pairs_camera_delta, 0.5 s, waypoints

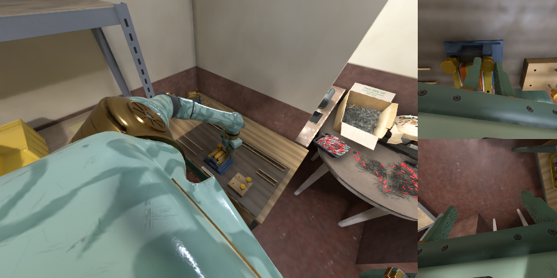R 395 357 298, 1 67 74, -51 -63 58, 110. L 109 64 779, 0 67 74, 51 64 -58, 23. Base. Head 60 48. Camera 1547, 0 -67 -74

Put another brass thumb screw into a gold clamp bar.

R: position x=+0 y=+0 z=+0 | L: position x=+0 y=-3 z=-4 rotation rx=-0.1 ry=+0.4 rz=+0.3 grip=+14 | base forward=+0 left=+0 turn_left=+0.0 | head pan=-0.1 tilt=+0.0
